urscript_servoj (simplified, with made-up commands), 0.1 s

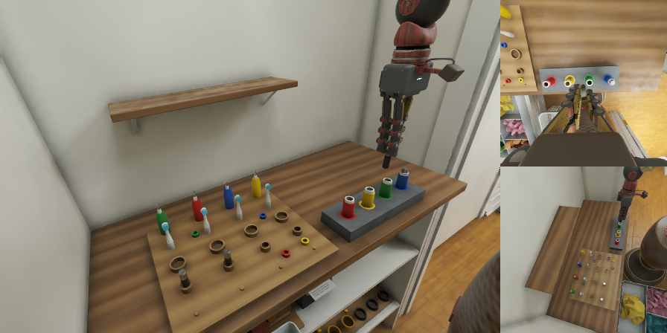R joints 10 -13 27 115 1 52 0, 417 -67 186, -1 1 -100, -18 -98 -1, 12. Torso joints 181. Base. Camera 220 510 432, 70 -54 -47, -64 -76 -7
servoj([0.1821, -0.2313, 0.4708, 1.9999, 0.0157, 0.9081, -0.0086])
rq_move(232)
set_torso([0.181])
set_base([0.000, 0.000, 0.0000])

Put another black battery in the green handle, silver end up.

servoj([0.2185, -0.2192, 0.4944, 2.0117, 0.0004, 0.8625, -0.0364])
rq_move(255)
set_base([0.000, 0.000, -0.0001])
